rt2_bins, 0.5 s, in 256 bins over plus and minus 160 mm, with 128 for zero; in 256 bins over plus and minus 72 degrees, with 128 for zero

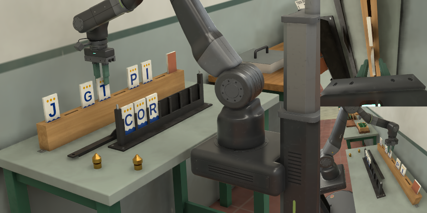R 625 17 162, 0 0 -100, 100 1 0, 30. Base. Camera -732 1320 671, 61 -73 -32, -78 -62 -7

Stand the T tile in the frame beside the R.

0 128 128 128 128 128 128 241 128 128 128
